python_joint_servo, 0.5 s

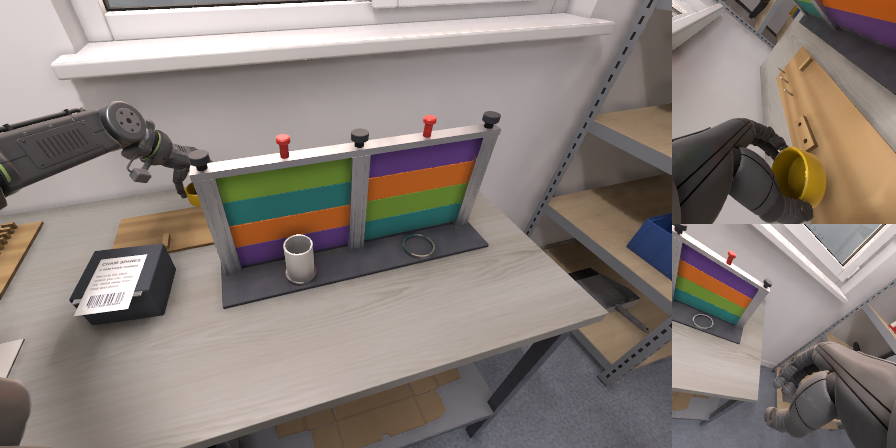R joints 145 68 -110 117 98 -81 41, 444 -257 324, 0 0 -100, 99 15 0, 21, tips 13 22 104, 20 56 105, 6 57 106, -8 34 55, -18 33 50. L joints 106 69 -117 67 123 -48 -59, 580 500 90, 14 16 -98, -78 63 0, 52, tips 13 -5 105, 20 -70 105, 5 -69 105, -8 -34 50, -18 -33 45. Torso joints 573. Base. Head 20 41. Camera 132 29 500, 70 25 -66, 34 -94 0
right.servo_j([2.529, 1.179, -1.912, 2.050, 1.717, -1.405, 0.717])
right.gripper.move(0.021)
right.move_thumb(0.013, 0.022, 0.104)
right.move_index(0.020, 0.056, 0.105)
right.move_middle(0.006, 0.057, 0.106)
right.move_ring(-0.008, 0.034, 0.055)
right.move_little(-0.018, 0.033, 0.050)
left.servo_j([1.847, 1.212, -2.041, 1.163, 2.154, -0.841, -1.022])
left.gripper.move(0.052)
left.move_thumb(0.013, -0.005, 0.105)
left.move_index(0.020, -0.070, 0.105)
left.move_middle(0.005, -0.069, 0.105)
left.move_ring(-0.008, -0.034, 0.050)
left.move_little(-0.018, -0.033, 0.045)
torso.move(0.573)
base.move(0.000, 0.000, 0.000)
head.move(0.343, 0.722)

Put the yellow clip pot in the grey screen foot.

right.servo_j([2.530, 1.176, -1.911, 2.045, 1.720, -1.407, 0.715])
right.gripper.move(0.022)
left.servo_j([2.220, 1.302, -2.035, 1.335, 1.957, -1.140, -0.769])
left.gripper.move(0.037)
left.move_thumb(0.013, -0.012, 0.105)
left.move_index(0.020, -0.065, 0.105)
left.move_middle(0.005, -0.066, 0.105)
left.move_ring(-0.008, -0.034, 0.049)
left.move_little(-0.018, -0.035, 0.044)
torso.move(0.571)
